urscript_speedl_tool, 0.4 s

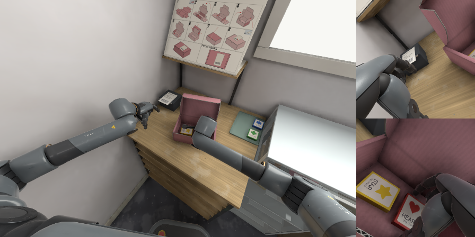R 126 603 452, 0 100 2, 27 -1 96, 54, tips 17 -2 124, 28 95 125, 6 44 74, -13 41 66. L -144 513 482, 7 98 16, -39 18 -90, 71, tips 17 13 122, 29 -105 124, 6 -44 74, -13 -40 67. Base. Camera 1375, 0 73 68, 100 0 0

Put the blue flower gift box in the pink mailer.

speedl(in_tool([0.000, -0.012, -0.100, -0.15, -0.02, 0.00]), a=5) # right
rq_move(110) # right
set_thumb([0.000, 0.000, 0.000]) # right
set_index([0.000, 0.000, 0.000]) # right
set_middle([0.000, 0.000, 0.000]) # right
set_ring([0.000, 0.000, 0.000]) # right
speedl(in_tool([0.000, 0.000, 0.000, 0.00, 0.00, 0.00]), a=5) # left
rq_move(68) # left
set_thumb([0.000, 0.000, 0.000]) # left
set_index([0.000, 0.000, 0.000]) # left
set_middle([0.000, 0.000, 0.000]) # left
set_ring([0.000, 0.000, 0.000]) # left
set_base([0.000, 0.000, 0.000])
